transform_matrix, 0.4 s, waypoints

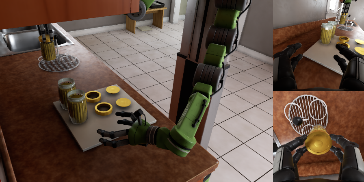R 518 -562 1088, -1 1 -100, 22 98 1, 58, tips 19 -37 146, 18 37 146, -18 38 146, -18 -38 146. L 604 143 992, 35 -91 -21, -93 -36 0, 94, tips 18 55 146, 18 -55 147, -18 -56 147, -18 55 147. Base. Camera 985 682 1555, -57 -63 -53, -76 65 4
right matrix: -0.976 0.218 -0.006 0.518 0.218 0.976 0.013 -0.562 0.009 0.011 -1.000 1.088; gripper: 0.058; thumb: 0.019 -0.037 0.146; index: 0.018 0.037 0.146; middle: -0.018 0.038 0.146; ring: -0.018 -0.038 0.146
left matrix: 0.077 -0.935 0.348 0.604 -0.199 -0.356 -0.913 0.143 0.977 0.001 -0.213 0.992; gripper: 0.094; thumb: 0.018 0.055 0.146; index: 0.018 -0.055 0.147; middle: -0.018 -0.056 0.147; ring: -0.018 0.055 0.147
base: 0.000 0.000 0.000

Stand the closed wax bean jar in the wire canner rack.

right matrix: -0.991 0.133 -0.003 0.516 0.133 0.991 0.001 -0.616 0.003 0.001 -1.000 1.084; gripper: 0.043; thumb: 0.019 -0.013 0.140; index: 0.020 0.003 0.136; middle: -0.016 0.003 0.135; ring: -0.016 -0.002 0.135
left matrix: 0.076 -0.935 0.347 0.604 -0.196 -0.356 -0.914 0.143 0.978 0.002 -0.210 0.992; ring: -0.018 0.055 0.146
